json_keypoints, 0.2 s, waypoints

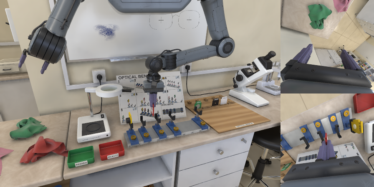R -2 -27 176, -4 3 -100, 1 100 3, 4. L 191 592 351, 0 57 -82, -48 72 50, 94. Base. Camera -766 142 562, 91 -13 -39, -14 -99 -2
{"right": {"points": [2.7, -30.5, 295.5, -2.3, -39.3, 175.3, -2.1, -15.0, 176.0]}, "left": {"points": [190.9, 523.5, 449.9, 163.6, 633.0, 379.8, 218.0, 550.6, 322.7]}, "base": [0.0, 0.0, 0.000]}

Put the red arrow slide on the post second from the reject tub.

{"right": {"points": [-14.3, 13.3, 296.6, -15.0, 4.7, 176.5, -17.3, 24.6, 176.8]}, "left": {"points": [190.8, 523.6, 449.9, 163.6, 633.1, 379.6, 217.9, 550.6, 322.7]}, "base": [-0.1, 0.1, 0.000]}
